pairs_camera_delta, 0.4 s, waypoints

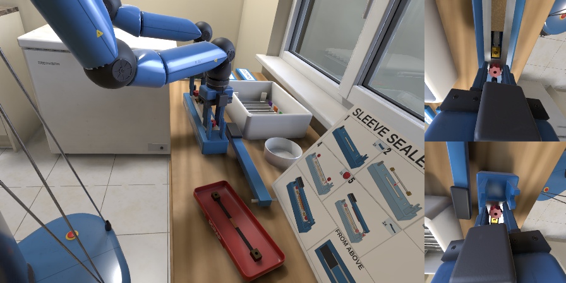R 0 -62 815, -11 83 54, -87 19 -46, 33. L -62 -197 1008, -11 83 54, -99 -3 -16, 33. Base. Camera 1255, 11 -83 -54

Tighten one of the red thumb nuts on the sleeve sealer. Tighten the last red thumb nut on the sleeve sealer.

R: position x=+0 y=+0 z=+0 rotation rx=+5.9 ry=-42.8 rz=-28.0 | L: position x=+0 y=+0 z=+0 rotation rx=+5.9 ry=-42.8 rz=-28.0 | base forward=+0 left=+0 turn_left=+0.0
